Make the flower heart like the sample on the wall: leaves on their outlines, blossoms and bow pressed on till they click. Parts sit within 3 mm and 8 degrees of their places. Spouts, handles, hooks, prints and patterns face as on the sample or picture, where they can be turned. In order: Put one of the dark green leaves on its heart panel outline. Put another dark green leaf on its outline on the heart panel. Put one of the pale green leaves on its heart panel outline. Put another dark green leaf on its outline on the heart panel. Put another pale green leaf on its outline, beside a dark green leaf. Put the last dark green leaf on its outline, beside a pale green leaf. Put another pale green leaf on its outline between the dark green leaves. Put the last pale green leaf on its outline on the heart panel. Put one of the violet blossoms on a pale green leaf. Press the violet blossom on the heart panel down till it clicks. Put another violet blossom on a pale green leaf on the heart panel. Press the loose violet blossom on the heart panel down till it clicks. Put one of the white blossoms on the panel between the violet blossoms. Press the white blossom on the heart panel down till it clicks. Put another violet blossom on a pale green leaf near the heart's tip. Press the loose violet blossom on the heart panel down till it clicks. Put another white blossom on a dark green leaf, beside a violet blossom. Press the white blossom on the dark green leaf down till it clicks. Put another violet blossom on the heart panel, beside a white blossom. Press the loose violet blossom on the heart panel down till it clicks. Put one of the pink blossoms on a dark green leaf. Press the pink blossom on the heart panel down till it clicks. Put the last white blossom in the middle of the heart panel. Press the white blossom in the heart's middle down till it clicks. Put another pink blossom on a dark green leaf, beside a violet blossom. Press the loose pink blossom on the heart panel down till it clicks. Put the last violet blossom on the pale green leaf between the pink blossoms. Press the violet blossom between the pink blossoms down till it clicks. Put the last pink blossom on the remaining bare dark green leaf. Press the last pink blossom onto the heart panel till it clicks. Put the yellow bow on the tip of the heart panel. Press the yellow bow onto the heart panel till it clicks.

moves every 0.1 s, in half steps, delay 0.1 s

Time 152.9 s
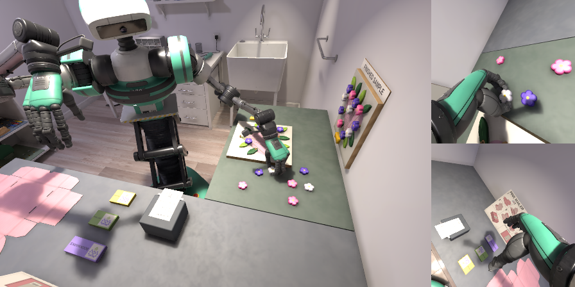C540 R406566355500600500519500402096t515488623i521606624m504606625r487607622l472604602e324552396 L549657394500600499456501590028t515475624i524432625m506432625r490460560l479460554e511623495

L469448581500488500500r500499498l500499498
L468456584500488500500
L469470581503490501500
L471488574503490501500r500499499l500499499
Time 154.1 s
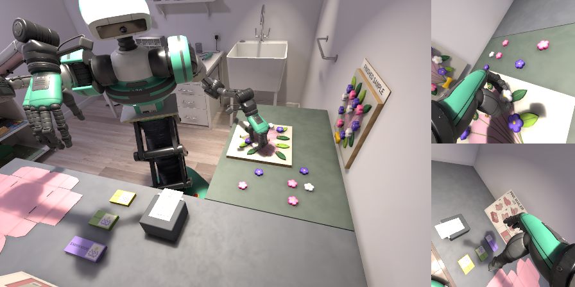C540 R406566355501600500519500402096t515488623i521606624m504606625r487607622l472604602e324552396 L537649424500600500443500582028t514475625i524432625m506431625r490457556l478458551e491624520

hold
hold
L500506500500496500500
L500512500500492500500
L500516500
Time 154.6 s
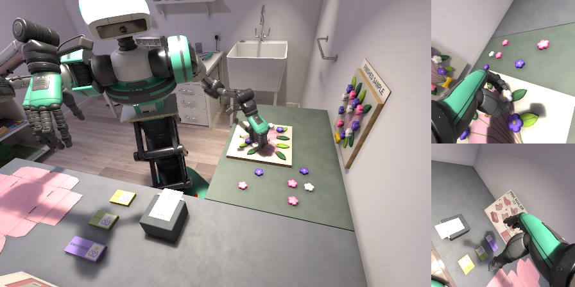C540 R406566355501600500519500402096t515488623i521606624m504606625r487607622l472604602e324552396 L537650424500600500443500582028t514475625i524432625m506431625r489457556l478458551e491625520

L500514500
L501512502
L499510503
hold
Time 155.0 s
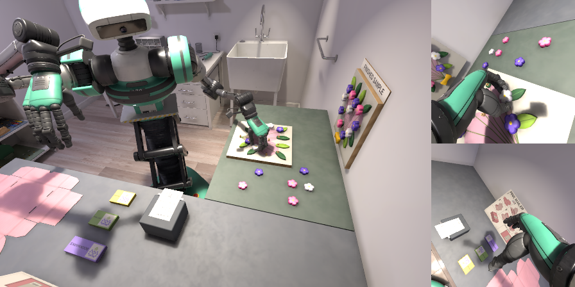C540 R406566355501600500519500402096t515488623i521606624m504606625r487607622l472604602e324552396 L537653424500600500441500580028t514475625i524432625m506431625r489457556l478458551e490625520

hold
L500502500t502489497i499506499m500506498
L500504500t501496499i500502499m500502499
Lt500501500i500499500m500499500
Lt500501500i500498500m500498500
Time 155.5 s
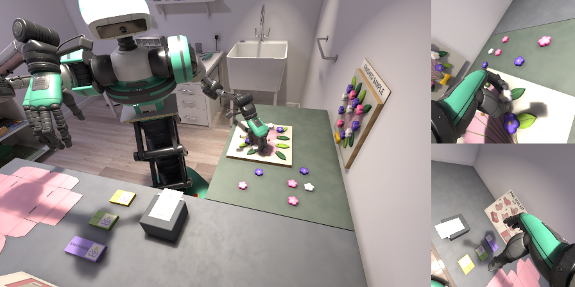C540 R406566355501600500519500402096t515488623i521606624m504606625r487607622l472604602e324552396 L537654424500600500441500580029t514476624i524432625m506431625r489457556l478458551e489625520

Lt500502500i500498500m500498500
L500498500t500502500i500498500m500498500
L501482502t500503500i500497500m500497500
L501468502t501496500i500502500m500503500r501502510l501503509
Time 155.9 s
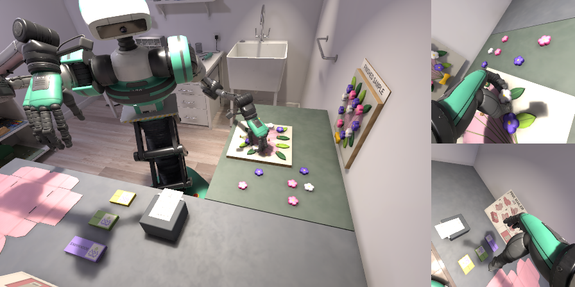C540 R406566355501600500519500402096t515488623i521606624m504606625r487607622l472604602e324552396 L537654425500600500441500580033t514477625i524430625m506429625r489457556l478458551e489625520

L501472502t501489500i500509500m500509500
L500484500t501487500i500511500m500512500
Lt500489500i499511500m500512500l500500502
L500498500t500496499i499502500m500502499
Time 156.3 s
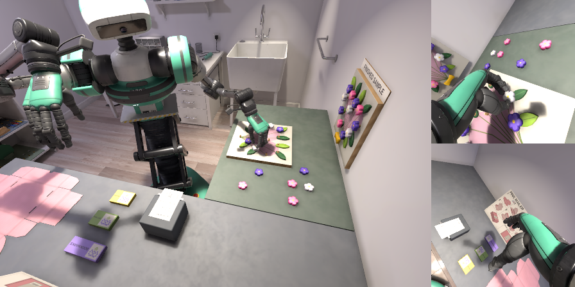C540 R406566355501600500519500402096t515488623i521606624m504606625r487607622l472604602e324552396 L537649425500600500441500580016t515468625i524437625m506437625r491459566l479461560e491625519

Lt500499500i500501500m500502500
Lt500499500i500501500m500501500
L500502500t501493498i500505499m500505499r500500499l500500499
L500504500t500499500i500501500m500501500r499500500l501500500
L500504500t500495498i500502499m500502499
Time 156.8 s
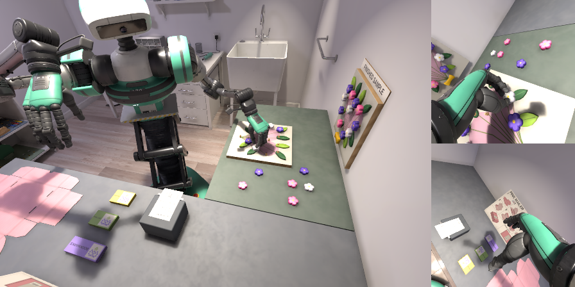C540 R406566355501600500519500402096t515488623i521606624m504606625r487607622l472604602e324552396 L537649425500600500441500580008t515464624i524441625m506442625r491459566l479461559e491625519

L498506501t499502501i500500501m500500501l500500501
L498510501t500498500i500501500m500501500l500500499
L500516500t501494498i499503499m500503499r500500498l500500498
L501518502t500502500i500501500m500499500r501500500l501500500
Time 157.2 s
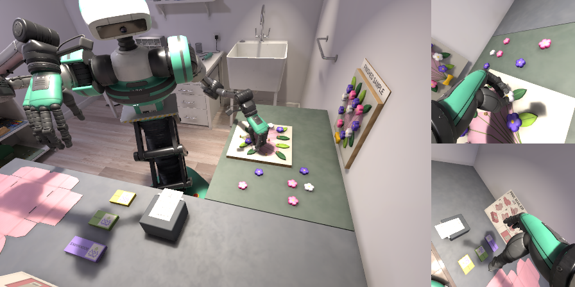C540 R406566355501600500519500402096t515488623i521606624m504606625r487607622l472604602e324552396 L537651425500600500441500580004t515462624i524442625m506443625r490459566l479461560e490625520

L501522502t500503501m500499501r500500501l500500501
L501522504i500499501m500498502
Lt500506502m500498501
Li501498501
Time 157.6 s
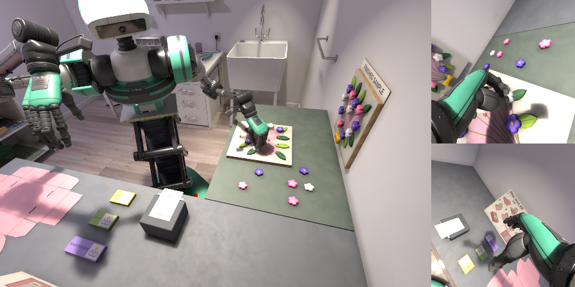C540 R405566355501600500519500402096t515488623i521606624m504606625r487607622l472604602e324552396 L537651424501600499441502581001t515460623i523444625m506444625r490460566l479461560e490625520

Lt499508502i501498501m501497501
L501520504t499511502i501494501m501494501
L499508504t499516502i501489501m501490501
L499496504t499514502i501492501m500493501
L501486502t499520502i500487501m500489501
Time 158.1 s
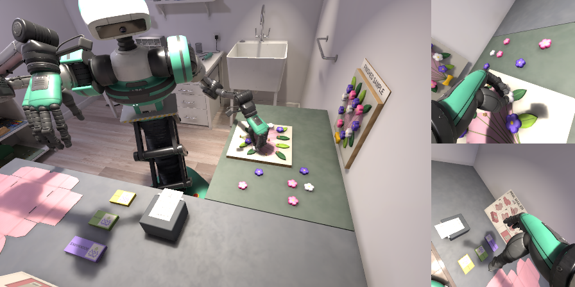C540 R406566355501600500519500402096t515488623i521606624m504606625r487607622l472604602e324552396 L537651425501600499441501581006t515462623i524442625m507440625r490459566l478461560e490625520

L501478497t500511500i500485500m499487500
L499474484500502500500t500509499
L499474465500508500500t501503499i500494500m500494500
L498482442500514500500i500499500
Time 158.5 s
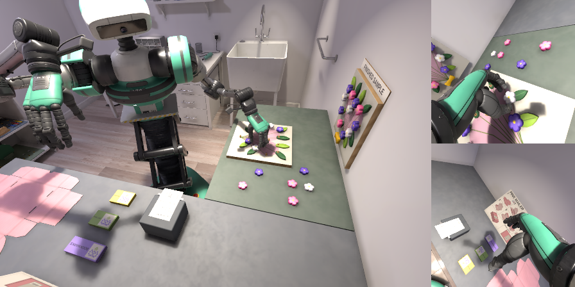C540 R406566355501600500519500402096t515488623i521606624m504606625r487607622l472604602e324552396 L537647424500600500441500581040t515481625i524425625m506426625r490459566l478461560e492625518

L498492423500516500500
L497506413500518500500
L497516411500520500500
L497528419498520501500
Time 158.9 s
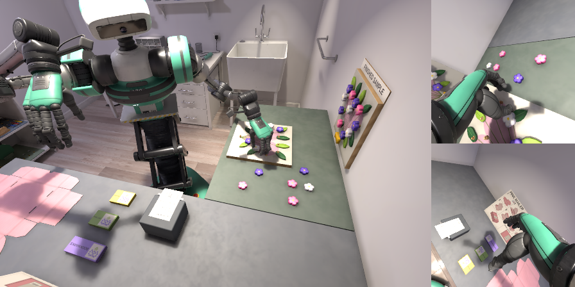C540 R406566355500600500519500402096t515488623i521606624m504606625r487607622l472604602e324552396 L537646409500600501450499587043t515482624i524424626m507424626r490459566l478461560e503624508

L496534430498516501500
L497534451498510501500
L498528469497506499500
L500520487
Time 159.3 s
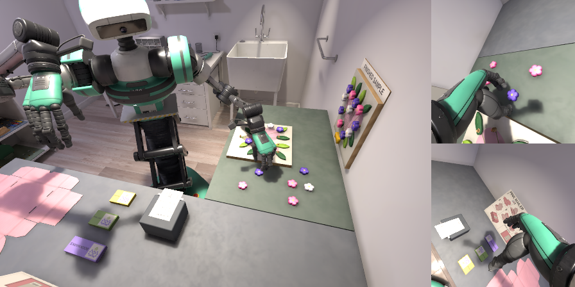C540 R406566355500600500519500402096t515488623i521606624m504606625r487607622l472604602e324552396 L536652395500600501460499592043t515482624i524424626m507424626r490459566l478461560e509624497

L499512496
L498508501
hold
hold
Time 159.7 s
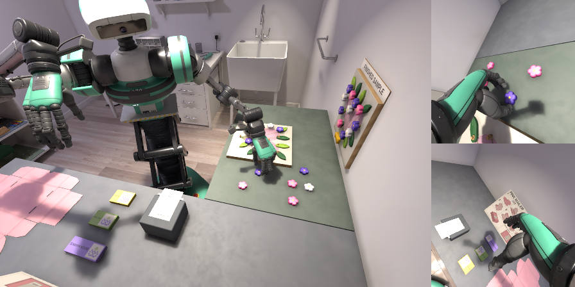C540 R406566355501600500519500402096t515488623i521606624m504606625r487607622l472604602e324552396 L536655393500600500461500592043t515482624i524424626m507424626r490459566l478461560e508625496

hold
L498512501
L496524501t500497500i500503500m500503500
L497524503t500495500i500505500m500506500
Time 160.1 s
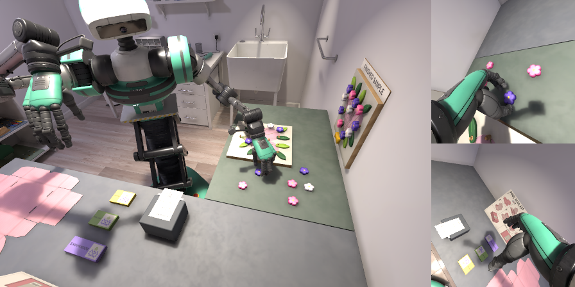C540 R406566355501600500519500402096t515488623i521606624m504606625r487607622l472604602e324552396 L536657393500600500461500592043t515482624i524424626m507424626r490459566l478461560e508625496

L500516500t500495500i500505500
L500508500t500496500i500506500m500506500
Lt500496500i500506500m500506500
Lt500499500i500506500m500503500
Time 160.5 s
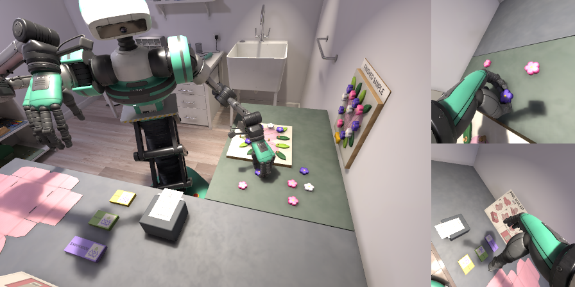C540 R406566355501600500519500402096t515488623i521606624m504606625r487607622l472604602e324552396 L536660393500600500461500592032t515477624i524431626m507431626r490459566l478461560e507626497

Li500501500
Lt500493498i499502499m500503498r500500499l501500499
Lt501487497i499504498m500505497r500500497l501500497
Lt501488498m500505498
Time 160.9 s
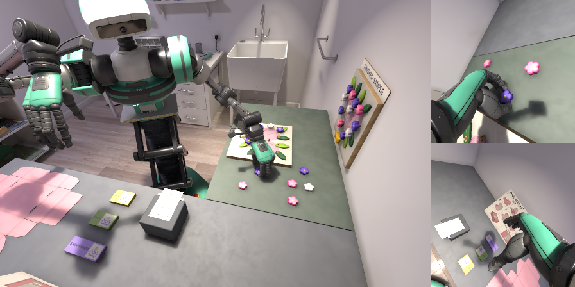C540 R406566355501600500519500402096t515488623i521606624m504606625r487607622l472604602e324552396 L536660393500600500461500592030t515477624i524433626m507432625r490459566l479461559e507626497

Lr500500497
L501498502r500500497l501499497
L504492507500498500500t500490498
L511482520500494500500m499506498r500500497
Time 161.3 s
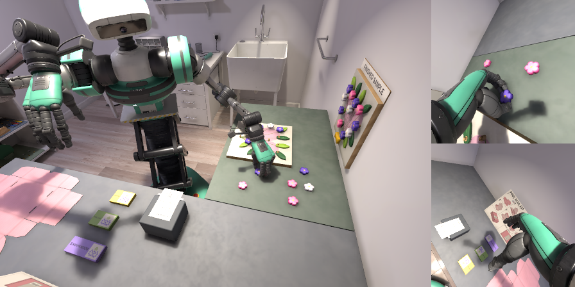C540 R406566355501600500519500402096t515488623i521606624m504606625r487607622l472604602e324552396 L536660394500600500461500592029t515476624i524433625m507432625r490460562l479460556e507626497

L525470545500482500500r500499497l500500498
L539460569500472500500
L545452582501468502500t501490498i499505499r500499497l500500498
L542452579501468502500t501488497i499506499m500507498l500499498
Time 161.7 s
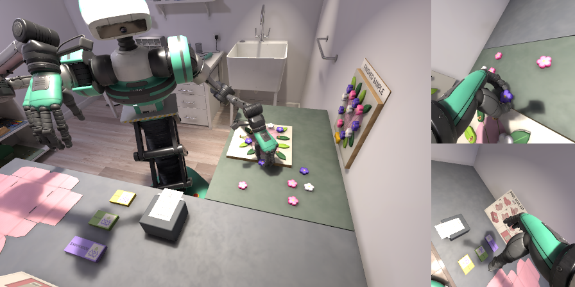C540 R406566355501600500519500402096t515488623i521606624m504606625r487607622l472604602e324552396 L542653404500600499449501586029t515476624i524433625m506432625r490459559l479460553e505625503

L532470559502476499500t501487497r500499498
L520492536502486499500t501486497i499507499m500508498
L509504514502494499500r500499499l500499499
L504508505t501491498i500505499m500506498r500499499
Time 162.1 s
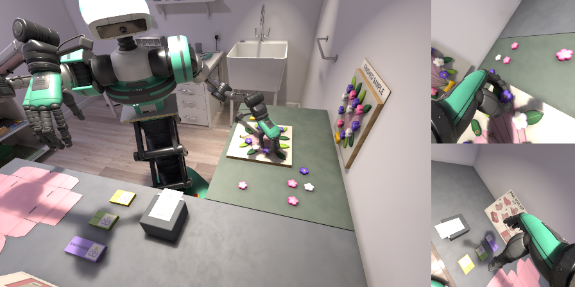C540 R406566355501600500519500402096t515488623i521606624m504606625r487607622l472604602e324552396 L547648414500600500437500578028t515476624i524433625m506432625r490458557l478459552e502625509

L500506500
L500504500t501490498
Li499504499m500505498
hold
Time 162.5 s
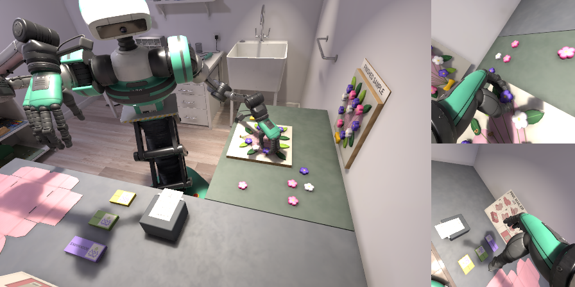C540 R406566355501600500519500402096t515488623i521606624m504606625r487607622l472604602e324552396 L547650415500600500436500577028t515477624i524434625m506433625r490457556l478458551e501625509

hold
L499504498500496500500
L501508497500492500500
L502512499
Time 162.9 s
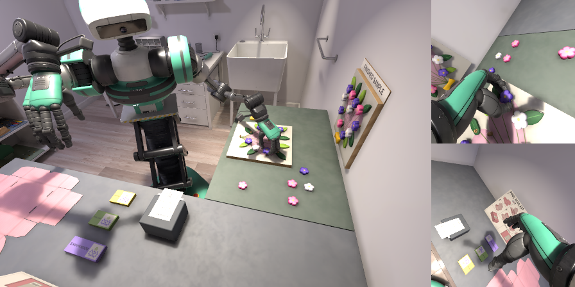C540 R406566355501600500519500402096t515488623i521606624m504606625r487607622l472604602e324552396 L547650415500600500435500576029t515476624i524433625m506433625r490457556l478458551e501625509

L500512500
L500512500
L500510500
hold
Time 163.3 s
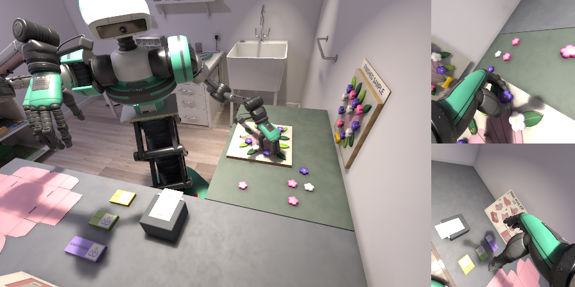C540 R406566355501600500519500402096t515488623i521606624m504606625r487607622l472604602e324552396 L548653414500600500434500575028t515476624i524434625m506433625r490457556l478458551e500626509

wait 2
L500502500t500495499i500502499m500502499
Lt500501500i500501500m500501500
Li500499500m500499500
L500502500t500502500i500498500m500498500
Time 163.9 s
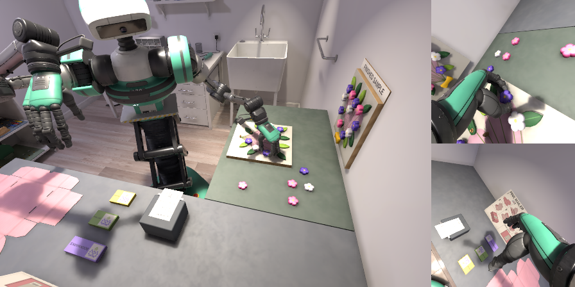C540 R406566355501600500519500402096t515488623i521606624m504606625r487607622l472604602e324552396 L548653414500600500434500575030t515478624i524433625m506432625r490457556l478458551e500626509

Lt500502500i500497500m500497500
L501498502t500503500i500497500m500497500
L499484504i500496500m500496500r500500501l500500501
L497472505t500496500i500503500m500503500r500503510l501503509
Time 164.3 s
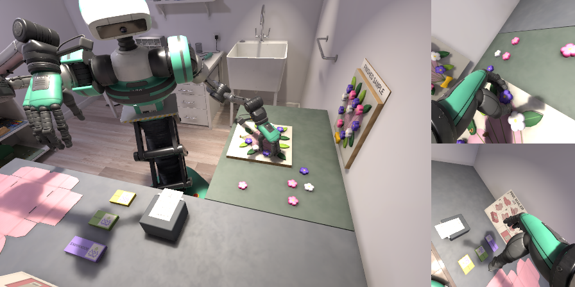C540 R406566355501600500519500402096t515488623i521606624m504606625r487607622l472604602e324552396 L548653415500600500434500575036t515480624i524430625m506429625r490457556l478458551e500626509

L497474505t500489500i500510500m500510500
L498486501t500487500i500512500m500512500e508494504
Lt500488500i500506500m500511500l500500502
L500498500t500496500i500505500m500505500
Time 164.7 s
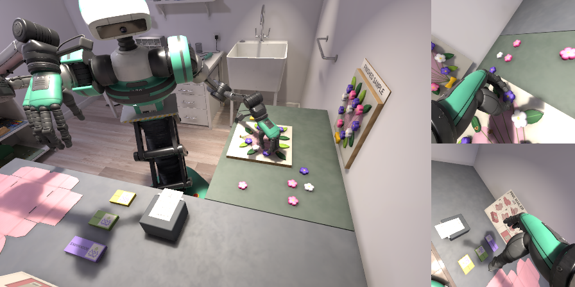C540 R406566355501600500519500402096t515488623i521606624m504606625r487607622l472604602e324552396 L547649415500600500434500575017t515470624i524439626m506438625r490460566l479461560e501625509

Lt500496500m500503500
L500500500t500499499i500502499m500501499
L500502500t500493498i499503499m500504499r500499499l500500499
L500502500t500499500i500501500m500501500r500499500l501500500
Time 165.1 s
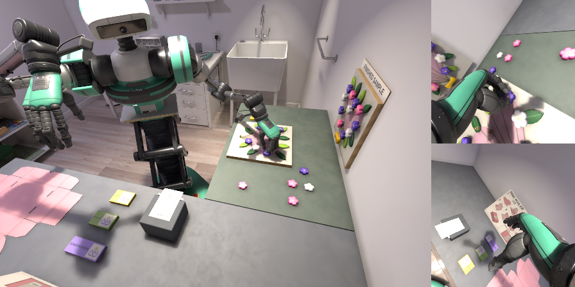C540 R406566355501600500519500402096t515488623i521606624m504606625r487607622l472604602e324552396 L547649415500600500434500575008t515465624i524442625m506442625r490460566l479461560e501625509

L500504500t500495499i499503500m500502499r500500499l500500499
L500506500t501492497i499505498m500503498r500500497l500499498
L500512500t500501500i500499500m500499500r500500501l500500501
L500516500t500503502l500500501
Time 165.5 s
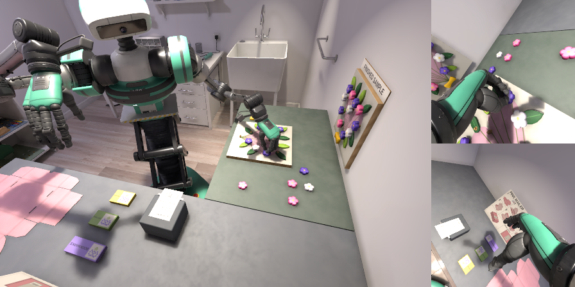C540 R406566355501600500519500402096t515488623i521606624m504606625r487607622l472604602e324552396 L547650415500600500434500575000t516459622i523446624m506446624r490460564l479461558e501625509

L500518500m500497502r500500502
L499522503t499504501m500498501
Lt500498499i500501500m500502500r500500499l500500499
Lt500495498i500503499m500503499r500500497l501500497
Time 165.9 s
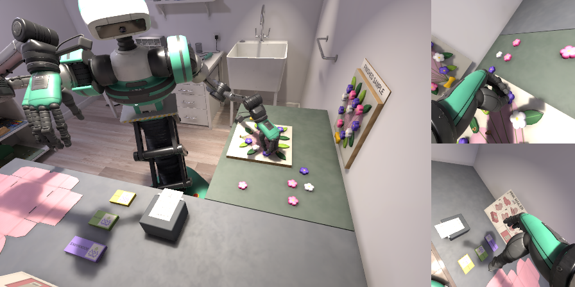C540 R405566355501600500519500402096t515488623i521606624m504606625r487607622l472604602e324552396 L547651415501600499434501575000t515460623i523444625m506444624r490460566l478461560e500625510

Lt500496499i500502500
Lr500500497
L499520503t500497499l501500498
L499508503t500502501i500498501m500497501l500500499
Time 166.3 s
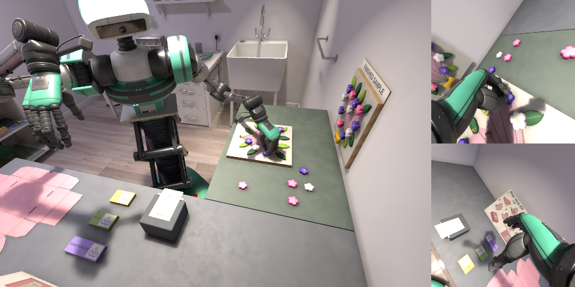C540 R406566355501600500519500402096t515488623i521606624m504606625r487607622l472604602e324552396 L548651415501600499434502575000t515458622i523446624m506446624r490460563l479461557e500625510

L499496503t500506501i500496501m500496501r500500502l500500502
L499486503t500514502i501489501m500489501l500500502
L497478499t500518502i501483501m500485501
L487470485500498500500t500519501i500482500m500483501r500500502l500500502
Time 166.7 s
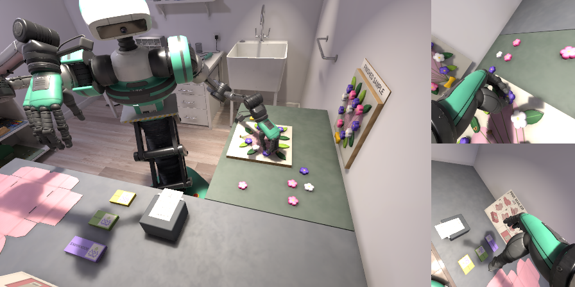C540 R406566355500600500519500402096t515488623i521606624m504606625r487607622l472604602e324552396 L547650415500600500434500575012t515466624i524440625m506439625r490460564l479461558e501625510

L475468468500494500500i500488500
L457476444500490500500m500494500
L443488428500488500500
L436496418500488500500
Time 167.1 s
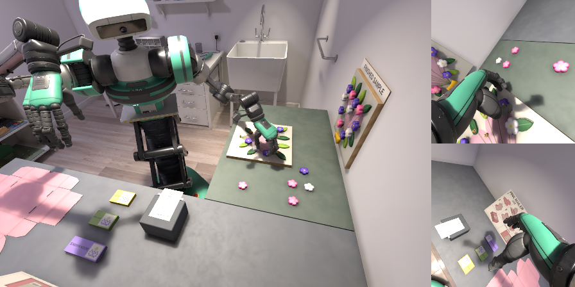C540 R406566355501600500519500402096t515488623i521606624m504606625r487607622l472604602e324552396 L541644407500600500430500571041t515481624i524425625m506425626r490460566l479461559e504625504

L433500416500486500500
L433510416500486500500
L432520419500486500500
L438532423500488500500
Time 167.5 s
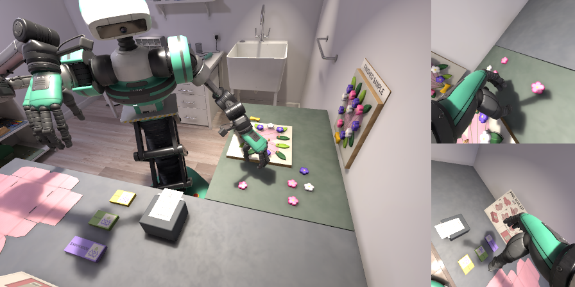C540 R406566355500600500519500402096t515488623i521606624m504606625r487607622l472604602e324552396 L528646390500600500423500564042t515482624i524425625m506425625r490460566l479461559e507628488

L445538434500490500500
L460536454500494500500
L477528474498496501500
L491520490
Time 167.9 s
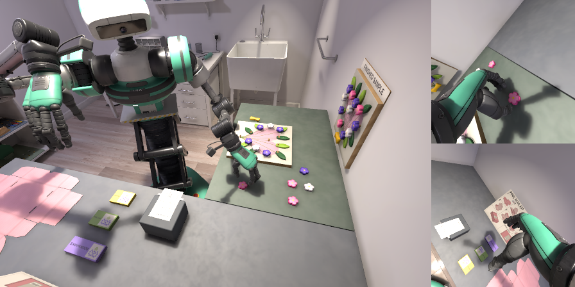C540 R406566355500600500519500402096t515488623i521606624m504606625r487607622l472604602e324552396 L518653378500600501419500558042t515482624i524425625m506425625r490460566l479461559e502631474

L497514499
hold
hold
L500500500
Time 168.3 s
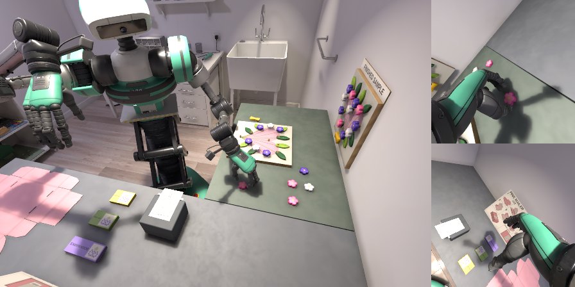C540 R406566355501600500519500402096t515488623i521606624m504606625r487607622l472604602e324552396 L517655377500600500419500558042t515482624i524425625m506425625r490460566l479461559e501632473

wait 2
L499512503
L499522503t500496500i500503500m500503500
L498524501t500494500i500505500m500505500
L500516500i500505500m500505500
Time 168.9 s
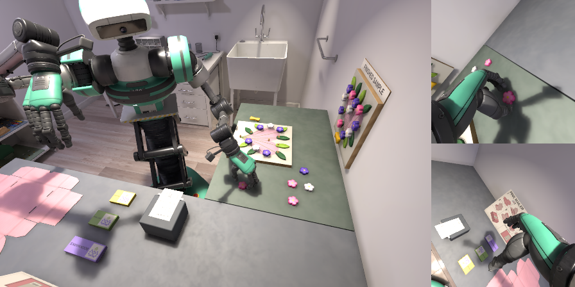C540 R406566355501600500519500402096t515488623i521606624m504606625r487607622l472604602e324552396 L517657377500600500419500558042t515482624i524425625m506425625r490460566l479461559e501632474

L500508500t500495500i500505500m500505500
Lt500496500i500505500m500505500
Lt500501500i500505500m500501500
Lt500498500i500501500m500501500
